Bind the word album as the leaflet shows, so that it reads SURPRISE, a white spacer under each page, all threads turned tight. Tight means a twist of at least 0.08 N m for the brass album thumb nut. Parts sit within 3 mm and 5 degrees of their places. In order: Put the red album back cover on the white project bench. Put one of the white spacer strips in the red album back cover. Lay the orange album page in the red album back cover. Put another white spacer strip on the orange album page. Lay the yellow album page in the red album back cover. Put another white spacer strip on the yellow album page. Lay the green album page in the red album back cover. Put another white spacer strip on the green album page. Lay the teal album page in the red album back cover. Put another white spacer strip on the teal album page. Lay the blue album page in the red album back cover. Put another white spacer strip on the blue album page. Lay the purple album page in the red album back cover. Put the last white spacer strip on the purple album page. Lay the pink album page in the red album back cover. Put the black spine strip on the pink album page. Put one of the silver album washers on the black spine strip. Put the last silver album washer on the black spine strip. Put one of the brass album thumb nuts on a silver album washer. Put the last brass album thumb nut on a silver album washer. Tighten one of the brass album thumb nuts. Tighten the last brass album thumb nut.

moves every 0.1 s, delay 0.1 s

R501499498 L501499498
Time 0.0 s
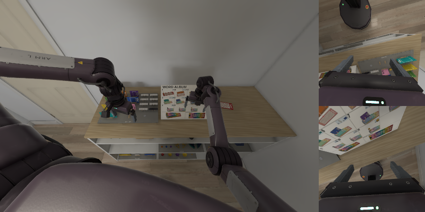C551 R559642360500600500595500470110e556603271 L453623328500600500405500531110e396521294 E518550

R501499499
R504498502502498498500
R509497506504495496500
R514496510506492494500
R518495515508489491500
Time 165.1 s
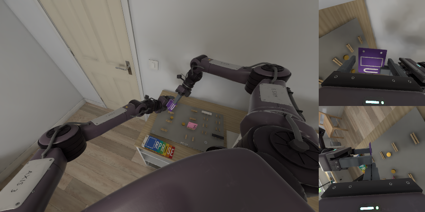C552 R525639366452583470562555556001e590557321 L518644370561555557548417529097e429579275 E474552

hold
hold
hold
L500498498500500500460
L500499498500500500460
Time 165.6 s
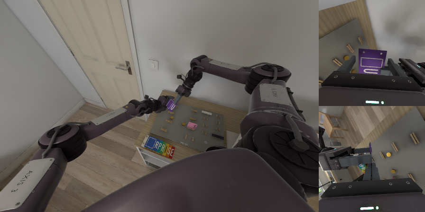C552 R526639365452583470562555556001e590557321 L518644370561555557548417529097e430579275 E474552

L499499498500500500460
L499499498
L499498498500500500460
L499499498500500500460
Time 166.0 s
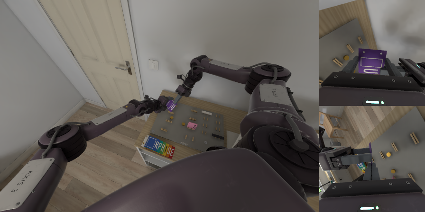C552 R526639365452583470562555556001e590557321 L518644370561555556548417529079e430579275 E474552

L500499498500500500490
L500499498500500500490
L500499498500500500490
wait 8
R499499498501500500531 L499499497
hold
hold
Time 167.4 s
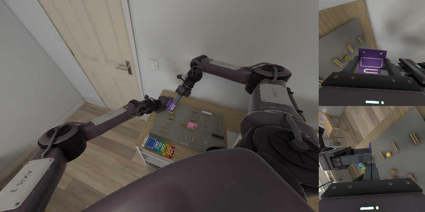C552 R526639365453583471562555556001e590557321 L518644370561555557548417529079e429579275 E474552

L500499498
hold
hold
hold
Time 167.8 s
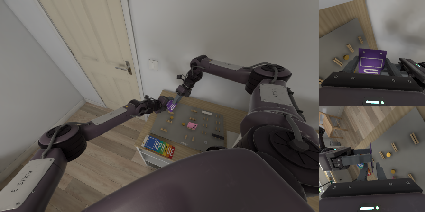C552 R525639365452583471562555556031e590557321 L518645370561555556548417529079e430579275 E474552

hold
R504493499
R511483504
R525488507503497497500e498489503 L496497493499499500500
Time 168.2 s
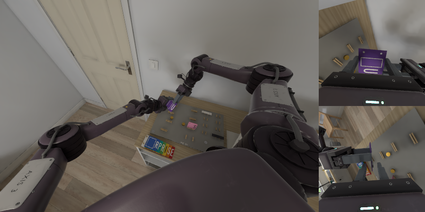C552 R527637366453583471562555556032e590556320 L518644370561555556548417529079e430579275 E474552

R542508508507492493500 L490496485497498502500
R553525508510489490500 L485501475493496504500
R556533508511487489500 L484510466488492507500
R556535507511486489500 L484517461484490510500e493493500
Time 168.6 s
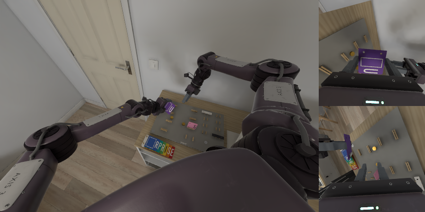C552 R546642371465591476559541569032e592553320 L513645362556562555550422538079e423578274 E474552

R556535508511487489500 L484518459482489512500
R556535508512487489500 L484519457482489512500
R556535508512487488500 L484519456482489511500
R554535508511487489500 L483519455481489511500
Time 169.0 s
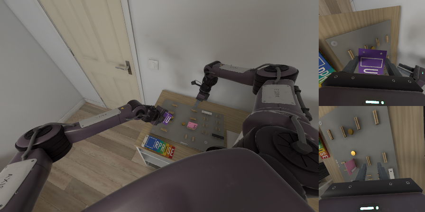C552 R571658375484598486548520586032e593556318 L506653345536583543552444564079e420576273 E474552

R551534509511488489500e498509500 L482519455481489512500
R539532507509491491500e495510502 L483518455481489512500
R521527503506495496500 L483517455482489512500
R507519500503498498500 L482518456482489511500
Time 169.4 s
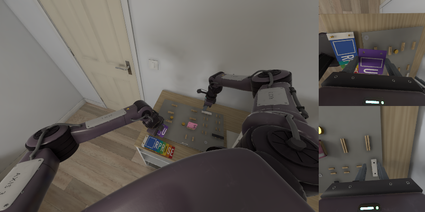C552 R590673379499600498535502594032e594559318 L499661326515596523546473584079e424578274 E474552

R501509499 L480519459482489511500e519498506
L479517470486492508500e513491507
L480513487493496505500e504490505
L484510497497498502500e501493503
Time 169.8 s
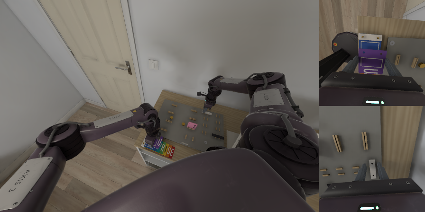C552 R592678379500600500534500594032e592562318 L490669312500600502537498593079e429578276 E474551

L491505499e501496502
hold
L499500499
R500499498
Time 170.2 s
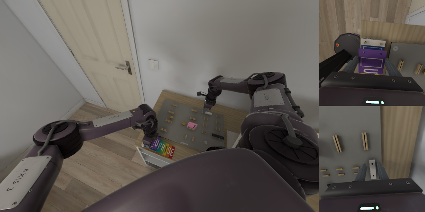C552 R592677379500600500534500594032e593562318 L487671312499600500536500593079e428575276 E474552

hold
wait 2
R499498498
R498497498
hold
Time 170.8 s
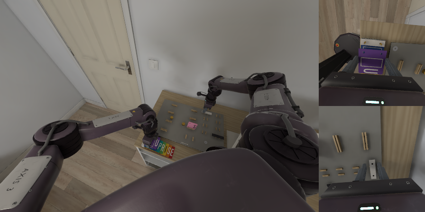C552 R592677379500600500534500594032e593562318 L487671312499600500536500593079e428575276 E474552

hold
hold
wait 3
R500506499 L493500501
R500512499 L487501503
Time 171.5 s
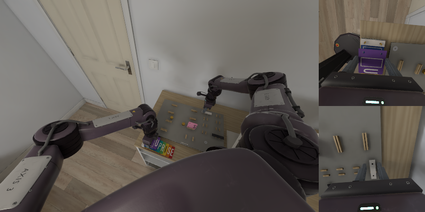C552 R591677379500600500534500594032e593562318 L487671312499600500536500593079e428575276 E474552

R500514499500499500500 L486504503
R500512498 L489505502
R500506498 L493503501
L498500499
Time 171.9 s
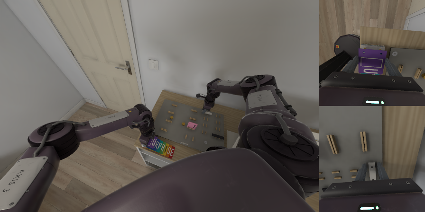C552 R592683380500600499533500594032e589566319 L482673314499600500536500593079e426575275 E474552

hold
hold
R500499498500500500468 L500502498
L500505499
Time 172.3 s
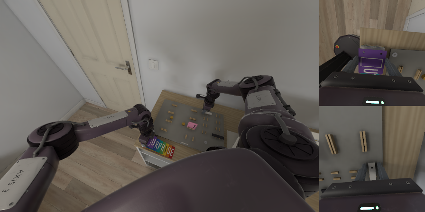C552 R592684380500600500533500594032e589566320 L481673314499600500536500593079e425576275 E474552

L499506499500501500500
L499506498
L500509498
L500510498
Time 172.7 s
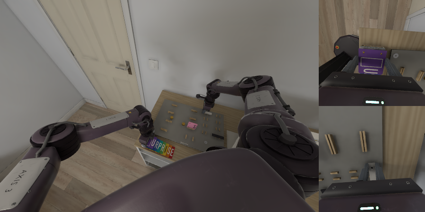C552 R592684380500600499533500594019e589567320 L481676314499600500536500593079e426577275 E474552

L499506499
L499502499
R499498498
hold
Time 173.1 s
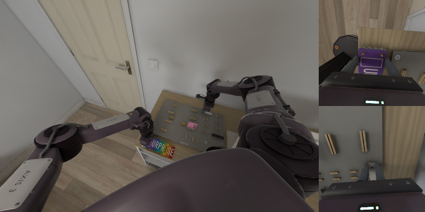C552 R592684380500600500533500594019e589567320 L481679314499600500536500593079e427578275 E474552

R499496498 L500499498500500500518
R500485498
R498472497
R487462490500495500500
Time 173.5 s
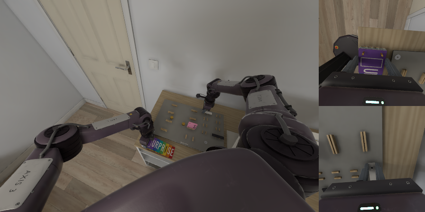C552 R592681379500600500533500594019e590565319 L482679314499600500536500593079e427578275 E474552

R474460482500490500500
R461469473500485500500 L499498498
R451480467500481500500e510487493
R447486464499480500500e504492496 L499498499
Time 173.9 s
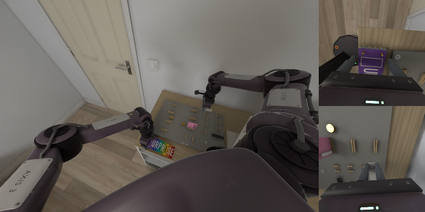C552 R581666373500600500520500598019e600556312 L481679314499600500536500593097e427578275 E474552

R447487465499480500500e501497499 L499496500
R448489464499479500500e497498503 L500486501501500499500
R447490464500479500500e492499508 L500476505503501498500
R447491464500480500500e487498513 L500472520508505495500
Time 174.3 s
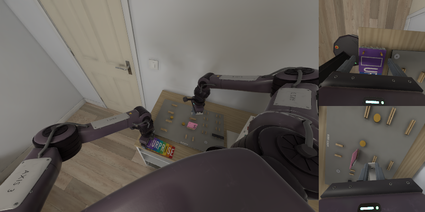C552 R559661358500600500489500599019e602553311 L482676314499600501536500593097e426577275 E474552

R446493464499480500500 L500471535513508492500
R446496465499479500500 L500471545516510490500
R447499464500479500500 L500472547517511489500
R447501464500479501500e463502524 L501473547518511489500
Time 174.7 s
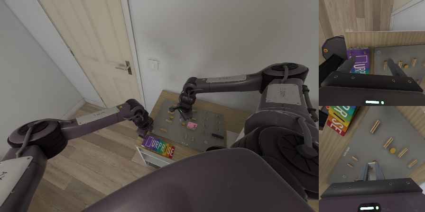C552 R535658342501600500458501591019e594553318 L482664329511598517545480587097e418571275 E474552

R447503463500479500500 L501475546518511489500e485494494
R447505464500480500500 L502477546518511488500e490497495
R447507464500480500500 L501479547518510488500
R448509465499479500500 L501483545518510488500
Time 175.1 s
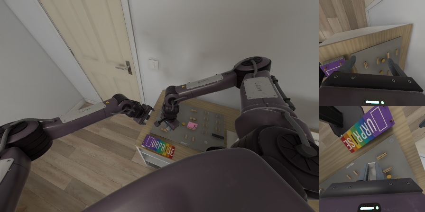C552 R512660327501600500432500573019e576554328 L483653350531587539553450569097e412568272 E474552

R448509465499479501500 L501485544518511489500
R448509465500480501500 L501487543517511489500
R453510468501482500500 L502488539516509490500
R468512477500488500500 L501490529513507492500
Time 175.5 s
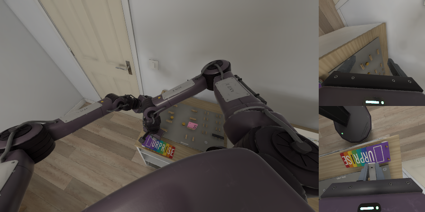C552 R490664311501600500412501548019e551560333 L483646370552568552552427544097e414571271 E474552

R483514487500493501500 L501493518509505494500
R494510494500497501500 L501496509505503497500
R498504498
R500501499
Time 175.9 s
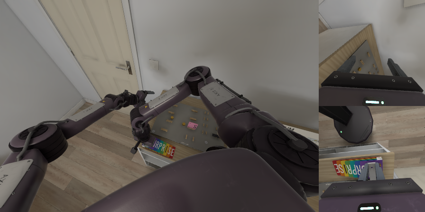C552 R480670305501600500407501536019e539565331 L484643380562555556548417529097e419575273 E474552

hold
hold
L500499498
hold
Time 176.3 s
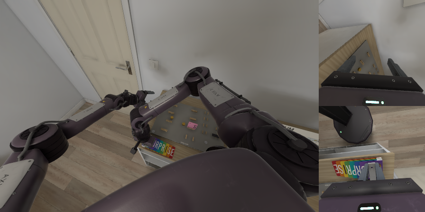C552 R480670305501600500407501536019e539565331 L484643380562555556548417529097e419575273 E474552

hold
R501500500 L501499499
R501500500 L502499499
hold
L500499498
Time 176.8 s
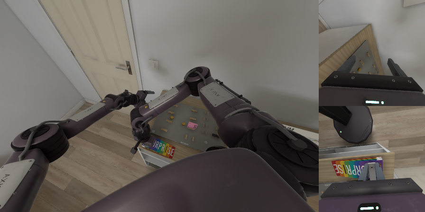C552 R480670305501600500407501536019e539565331 L484643381562555556548417529097e420575273 E474552

hold
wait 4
R494501504
R487503508500499500500
R486505509
